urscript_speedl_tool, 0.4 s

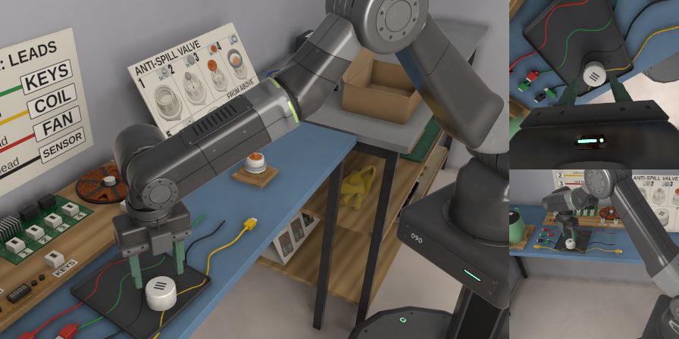R -151 574 585, -1 100 0, 88 0 48, 60. Camera 644, 1 54 84, 100 -1 0

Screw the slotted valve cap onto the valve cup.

speedl(in_tool([-0.001, 0.000, 0.090, 0.00, 0.00, 0.00]), a=5)
rq_move(117)
